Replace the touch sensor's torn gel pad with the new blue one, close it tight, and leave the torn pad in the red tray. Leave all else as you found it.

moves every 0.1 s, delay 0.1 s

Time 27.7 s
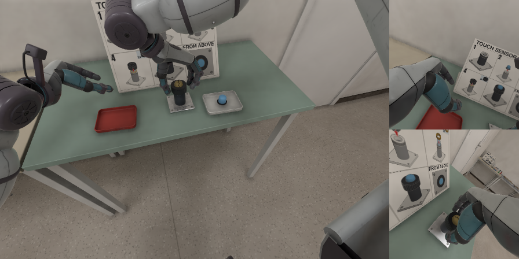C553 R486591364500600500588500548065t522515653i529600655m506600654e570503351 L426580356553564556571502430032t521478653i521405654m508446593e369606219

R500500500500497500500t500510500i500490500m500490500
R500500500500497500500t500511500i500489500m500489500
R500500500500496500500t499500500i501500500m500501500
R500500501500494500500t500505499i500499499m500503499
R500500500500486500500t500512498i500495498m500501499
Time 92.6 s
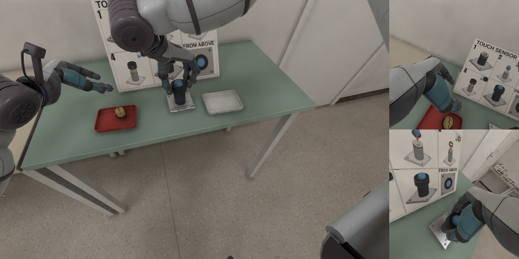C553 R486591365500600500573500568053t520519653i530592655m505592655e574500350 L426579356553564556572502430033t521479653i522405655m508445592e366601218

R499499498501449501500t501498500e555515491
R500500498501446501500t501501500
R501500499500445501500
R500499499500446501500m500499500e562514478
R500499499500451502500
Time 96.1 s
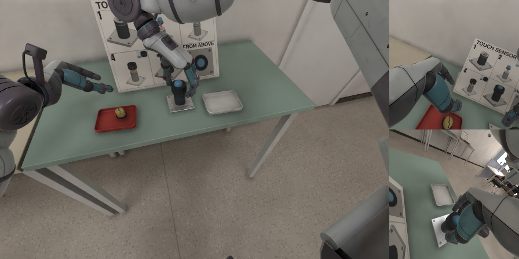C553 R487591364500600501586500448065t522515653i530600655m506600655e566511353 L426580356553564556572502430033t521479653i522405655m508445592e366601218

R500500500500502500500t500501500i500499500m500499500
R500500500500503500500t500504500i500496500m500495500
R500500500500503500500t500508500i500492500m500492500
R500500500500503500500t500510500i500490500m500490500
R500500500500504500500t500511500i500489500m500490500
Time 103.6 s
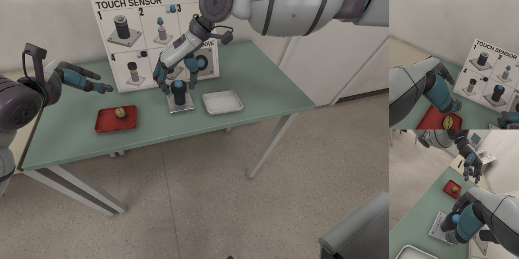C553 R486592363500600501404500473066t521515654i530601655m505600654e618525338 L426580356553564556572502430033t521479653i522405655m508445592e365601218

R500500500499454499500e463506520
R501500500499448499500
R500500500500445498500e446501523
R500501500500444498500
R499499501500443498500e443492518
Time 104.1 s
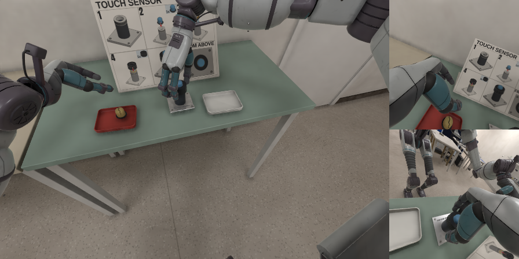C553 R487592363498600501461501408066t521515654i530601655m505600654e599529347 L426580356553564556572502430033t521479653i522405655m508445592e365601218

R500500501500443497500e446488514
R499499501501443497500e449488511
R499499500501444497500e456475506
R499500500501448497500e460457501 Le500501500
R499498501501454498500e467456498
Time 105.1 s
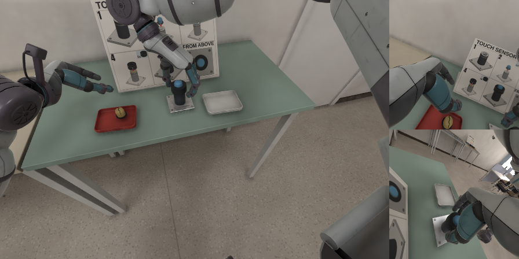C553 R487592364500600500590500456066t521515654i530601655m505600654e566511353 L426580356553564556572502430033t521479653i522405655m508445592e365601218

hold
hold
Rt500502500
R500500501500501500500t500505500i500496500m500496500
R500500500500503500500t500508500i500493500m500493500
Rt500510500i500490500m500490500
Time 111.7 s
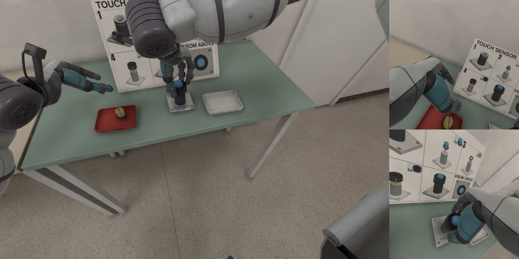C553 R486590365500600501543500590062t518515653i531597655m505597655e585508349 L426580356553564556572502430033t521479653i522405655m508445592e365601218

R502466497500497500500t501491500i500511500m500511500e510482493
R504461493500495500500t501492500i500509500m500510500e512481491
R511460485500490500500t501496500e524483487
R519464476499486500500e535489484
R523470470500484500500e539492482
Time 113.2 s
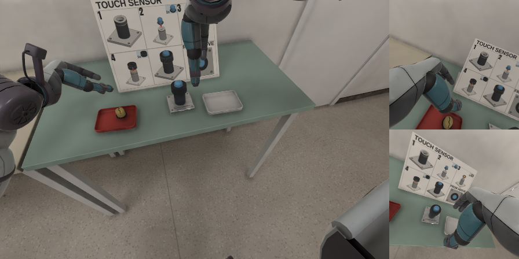C553 R501560344500600500506500600091t521502653i530613655m505614655e614503336 L426580356553564556572502430033t521479653i522405655m508445592e366601218

hold
hold
hold
hold
hold
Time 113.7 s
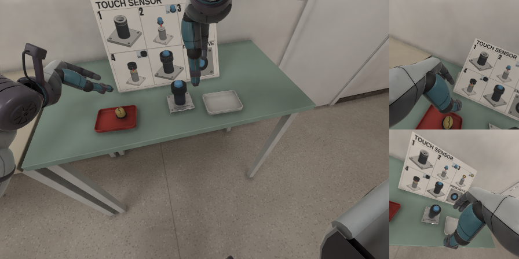C553 R501560344500600500506500600091t521502653i530613655m505614655e614503336 L426580356553564556572502430033t521479653i522405655m508445592e366601218

done
